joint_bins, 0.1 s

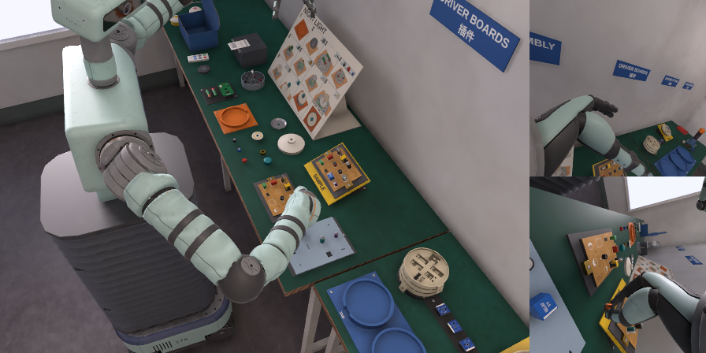R joints 45 68 -62 106 98 -27 -68, 491 -201 59, 56 7 -82, -8 100 3, 0, tips 13 30 105, 14 49 106, 5 37 53. L joints 78 65 -35 104 112 -59 92, 521 78 495, -9 -89 -44, -100 10 1, 81, tips 13 10 103, 18 -89 104, 3 -89 105. Torso joints 254. Base. Camera 142 -865 1056, 19 62 -76, 95 -31 -1

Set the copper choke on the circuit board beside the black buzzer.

106 114 155 142 72 99 194 0 128 128 128 128 128 128 127 129 127 128 128 128 128 128 128 128 255 128 128 128 128 128 128 128 128 128 128 128 128 128
